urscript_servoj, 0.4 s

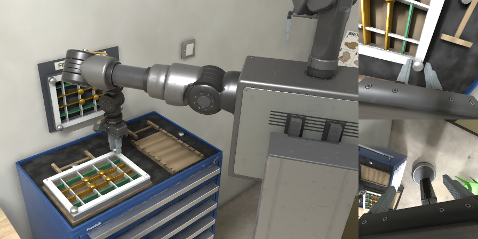R joints 143 -10 -117 70 -78 61 163, 488 12 497, 0 0 -100, 0 -100 0, 110. L joints 9 93 -40 97 -59 -1 65, 295 648 48, 0 0 -100, 51 86 0, 31. Torso joints 933. Base. Camera -797 114 850, 85 22 -49, 26 -96 3
servoj([2.4962, -0.1688, -2.0393, 1.2185, -1.3695, 1.0642, 2.8409]) # right
rq_move(0) # right
servoj([0.1634, 1.6181, -0.7042, 1.6893, -1.0256, -0.0122, 1.1264]) # left
rq_move(184) # left
set_torso([0.933])
set_base([0.000, 0.000, 0.0000])

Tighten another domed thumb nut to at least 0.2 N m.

servoj([0.1819, 1.6146, -0.7163, 1.6901, -1.0379, -0.0208, 1.9411]) # left
set_base([0.000, 0.000, -0.0001])
